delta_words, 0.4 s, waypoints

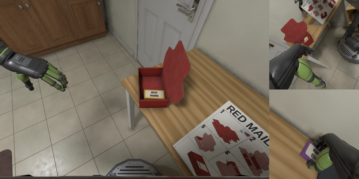R 667 489 221, -4 100 5, 82 0 57, 50, tips 15 14 125, 21 80 126, 4 78 126, -13 78 121, -28 76 109. L -322 384 286, 1 100 -1, -100 1 1, 96, tips 16 13 123, 21 -106 124, 4 -106 126, -13 -107 122, -27 -101 104. Base. Head 0 54. Camera 1419, 0 81 59, 100 0 0

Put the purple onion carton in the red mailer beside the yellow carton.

R left 87 up 13 away 121 tipaway 8 ccw 23 tipleft 10 close 15t499512499i500497500m500493499r500499500l500500500 L right 0t499499501i500500500m500500500r500500500l499497498 B500500500
